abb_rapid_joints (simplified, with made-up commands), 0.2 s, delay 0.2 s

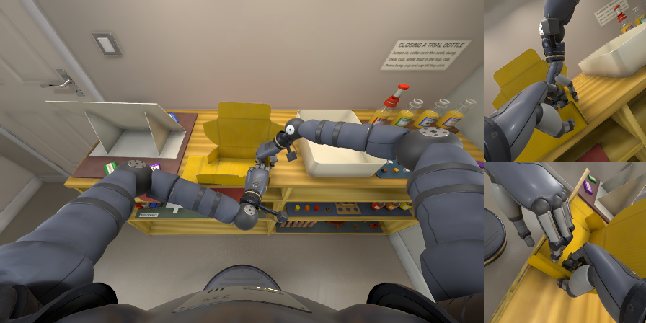R joints 81 31 -106 77 110 -46 -50, 555 -104 880, 0 -14 -99, 9 99 -14, 10, tips 14 30 124, 20 55 125, 4 55 124, -13 57 121, -28 53 109. L joints 62 12 -113 106 -20 -82 110, 477 -86 902, 55 -22 -80, -78 19 -59, 39, tips 15 -23 124, 21 -85 125, 4 -71 125, -12 -70 121, -28 -73 109. Torso joints 756. Base. Head 0 52. Camera 120 1 1461, 62 0 -78, 0 -100 0
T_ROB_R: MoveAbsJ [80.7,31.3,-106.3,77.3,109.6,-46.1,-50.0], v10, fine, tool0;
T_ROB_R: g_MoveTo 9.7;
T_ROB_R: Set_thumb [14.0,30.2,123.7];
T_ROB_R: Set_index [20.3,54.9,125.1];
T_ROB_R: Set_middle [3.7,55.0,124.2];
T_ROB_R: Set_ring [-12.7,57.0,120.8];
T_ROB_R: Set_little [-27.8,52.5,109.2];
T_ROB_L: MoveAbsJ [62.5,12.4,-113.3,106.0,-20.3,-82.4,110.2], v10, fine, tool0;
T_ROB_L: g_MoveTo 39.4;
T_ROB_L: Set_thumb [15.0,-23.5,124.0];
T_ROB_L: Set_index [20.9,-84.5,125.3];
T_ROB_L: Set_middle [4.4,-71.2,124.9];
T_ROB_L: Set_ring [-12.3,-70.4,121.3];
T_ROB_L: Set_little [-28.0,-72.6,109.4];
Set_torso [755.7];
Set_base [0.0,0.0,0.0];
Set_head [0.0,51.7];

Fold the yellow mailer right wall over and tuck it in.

T_ROB_R: MoveAbsJ [79.7,30.5,-105.7,75.2,110.7,-46.7,-51.6], v50, fine, tool0;
T_ROB_R: g_MoveTo 0.0;
T_ROB_R: Set_thumb [18.3,41.1,121.6];
T_ROB_R: Set_index [20.3,52.8,125.0];
T_ROB_R: Set_middle [3.7,51.9,123.1];
T_ROB_R: Set_ring [-12.7,57.1,120.8];
T_ROB_R: Set_little [-27.7,52.3,109.1];
T_ROB_L: MoveAbsJ [60.9,11.9,-114.4,101.6,-19.1,-79.1,111.2], v100, fine, tool0;
T_ROB_L: g_MoveTo 29.5;
T_ROB_L: Set_thumb [14.5,-22.3,124.0];
T_ROB_L: Set_index [21.3,-61.9,124.6];
T_ROB_L: Set_middle [4.4,-71.5,125.7];
T_ROB_L: Set_ring [-12.2,-71.6,121.3];
T_ROB_L: Set_little [-28.0,-73.8,109.4];
Set_torso [754.3];
Set_head [0.1,51.6];
